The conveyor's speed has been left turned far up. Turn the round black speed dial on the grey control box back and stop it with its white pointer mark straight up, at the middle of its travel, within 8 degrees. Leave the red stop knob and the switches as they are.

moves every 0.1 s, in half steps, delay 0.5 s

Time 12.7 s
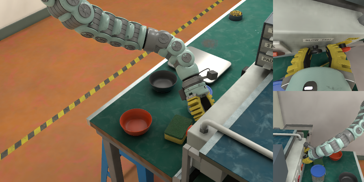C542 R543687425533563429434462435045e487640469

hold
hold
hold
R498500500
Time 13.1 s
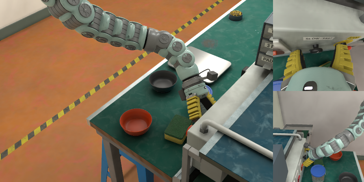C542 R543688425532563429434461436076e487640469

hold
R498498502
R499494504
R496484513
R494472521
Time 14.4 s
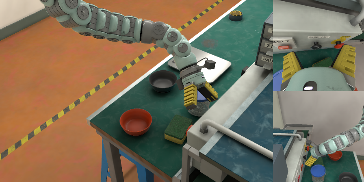C542 R541679431532563430434462435087e484638478

hold
hold
hold
hold
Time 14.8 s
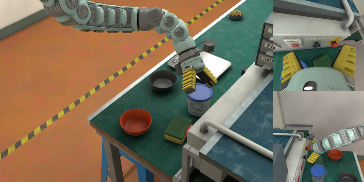C542 R540669436532563430434462435087e484633484

hold
hold
hold
hold
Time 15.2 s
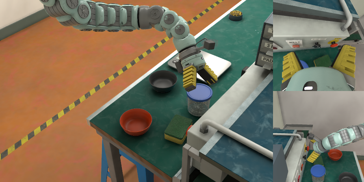C542 R541668437532563429434461435087e484633485

hold
hold
hold
hold
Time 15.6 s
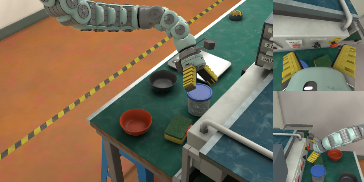C542 R541668437532563429434461435087e484633485

hold
hold
hold
hold
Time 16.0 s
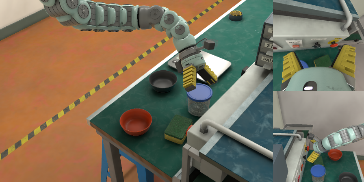C542 R541668437532563429434461435087e484633485

done
